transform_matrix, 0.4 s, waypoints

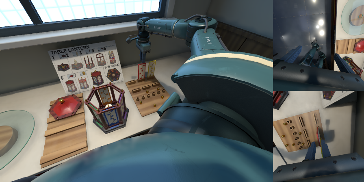R 471 -569 977, 0 0 -100, 89 -45 0, 20. L 299 332 1200, -1 0 -100, 70 -71 0, 110. Base. Head -49 48. Camera 81 -60 1373, 44 -51 -74, -76 -66 0
right matrix: 0.446 0.895 -0.001 0.471 0.895 -0.446 0.000 -0.569 -0.001 -0.001 -1.000 0.977; gripper: 0.020
left matrix: 0.713 0.701 -0.006 0.299 0.701 -0.713 -0.003 0.332 -0.007 -0.002 -1.000 1.200; gripper: 0.110
base: 0.000 0.000 0.000
head: -0.856 0.832

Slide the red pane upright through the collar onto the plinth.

right matrix: 0.453 0.891 0.003 0.471 0.891 -0.453 -0.006 -0.568 -0.004 0.006 -1.000 0.952
left matrix: 0.713 0.701 -0.007 0.299 0.701 -0.713 -0.003 0.332 -0.007 -0.002 -1.000 1.200
head: -0.855 0.832
